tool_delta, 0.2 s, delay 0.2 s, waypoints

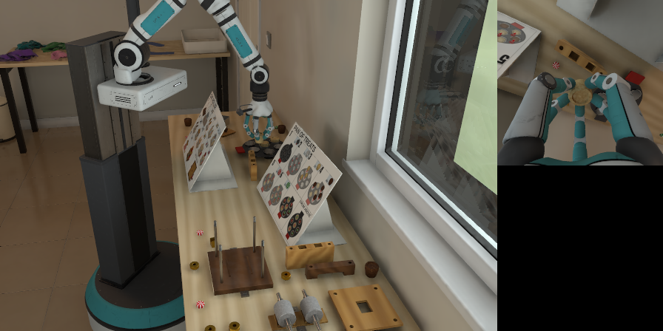R 40 755 1745, 0 100 -1, 29 1 96, 35, tips 0 -26 146, 25 -8 147, 15 21 147, -15 20 146, -24 -8 146. Base. Camera 1773, 0 46 89, 100 0 0

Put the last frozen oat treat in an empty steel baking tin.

R538593509499500500486t500505498i492503497m495493496r505495497l508503497 B500500500
